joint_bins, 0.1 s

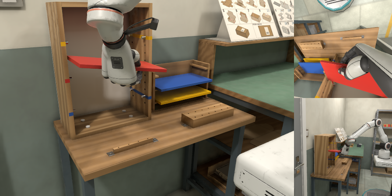R joints -35 26 100 -68 66 -88, 651 151 281, 71 -67 -22, -15 16 -98, 5, tips 22 54 176, 31 82 177, 6 79 177, -17 77 172, -38 78 155. Torso joints 515. Base. Camera -87 561 480, 80 -49 -35, -52 -85 0

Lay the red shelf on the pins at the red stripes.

130 139 115 123 132 122 0 128 128 128 128 128 128 128 128 128 128 128 128 128 128 128 128 128 128 128
